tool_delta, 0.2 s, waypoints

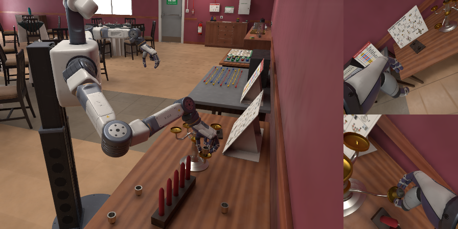R 159 591 985, -1 100 -1, 99 1 -15, 34, tips 14 22 124, 24 71 125, 6 70 125, -10 42 58, -22 41 52. L -134 396 1699, 0 100 0, -97 0 24, 55, tips 15 -12 125, 24 -82 125, 6 -82 126, -10 -40 66, -21 -39 59. Base. Camera 769, 1 40 92, 100 -2 0

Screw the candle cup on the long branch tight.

R500500499499500448502t501500500i500501500m500502500r500499506l501499503 L500500500500500500501t500500500r500500500l500500499 B500500500
